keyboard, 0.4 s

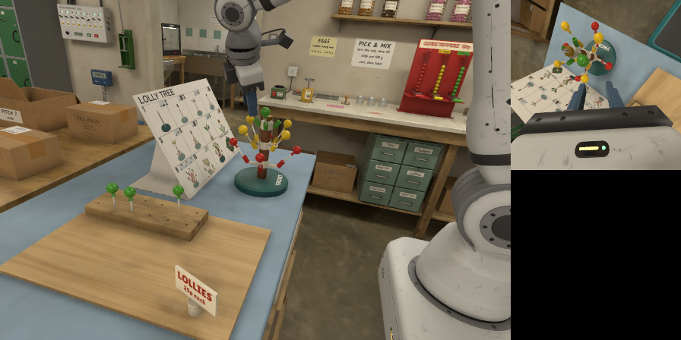R -1 148 687, 15 88 45, 31 39 -86, 37. Base. Camera 421, 3 42 91, 100 -8 0

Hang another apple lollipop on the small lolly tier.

> a62 f53 s52 k2 e6 j7
